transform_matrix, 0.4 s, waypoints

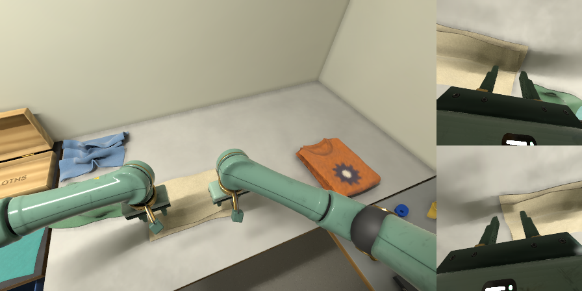R 410 -65 870, 15 3 -99, -25 97 0, 46. L 384 153 869, 8 2 -100, -25 97 0, 46. Base. Head -6 49. Camera 117 -8 1459, 66 -7 -75, -10 -100 0
right matrix: -0.956 -0.250 0.152 0.410 -0.248 0.968 0.035 -0.065 -0.156 -0.005 -0.988 0.870; gripper: 0.046
left matrix: -0.966 -0.246 0.080 0.384 -0.245 0.969 0.018 0.153 -0.082 -0.002 -0.997 0.869; gripper: 0.046
base: 0.000 0.000 0.000
head: -0.100 0.850

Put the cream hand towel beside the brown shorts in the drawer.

right matrix: -0.953 -0.250 0.172 0.398 -0.247 0.968 0.039 -0.066 -0.176 -0.005 -0.984 0.889
left matrix: -0.966 -0.245 0.078 0.402 -0.245 0.969 0.019 0.153 -0.080 0.000 -0.997 0.886
